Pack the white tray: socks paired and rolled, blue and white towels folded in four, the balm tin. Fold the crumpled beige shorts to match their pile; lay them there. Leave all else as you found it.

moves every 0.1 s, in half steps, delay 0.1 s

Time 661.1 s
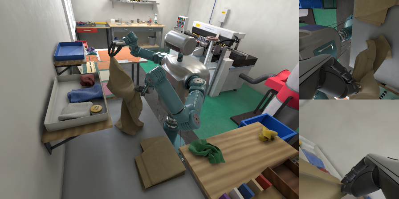C537 R437593502454580460446440441000t514537625i521549625m505552626e474614594 L490612420425542551436436458000t516465625i521450625m505453626e556623374

R504484502498502501500 L501506494
hold
R501496502
hold
hold
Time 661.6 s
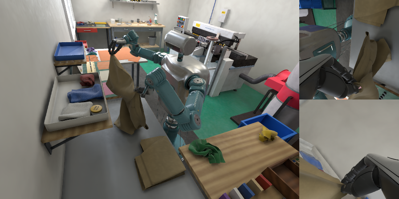C537 R438591503454579460446439442000t514537625i521549625m505552626e474613594 L490612419425542551435436458000t516465625i521450626m505453626e557624373

hold
hold
hold
hold
hold
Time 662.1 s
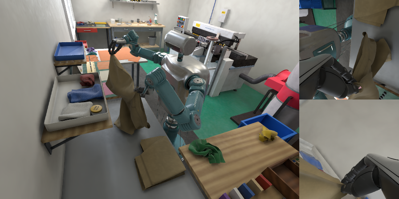C537 R438591503454579460446439442000t514537625i521549625m505552626e474613594 L490612419425542551435436458000t516465625i521450626m505453626e557624373

hold
hold
hold
hold
R506492501498500501500 L503494501
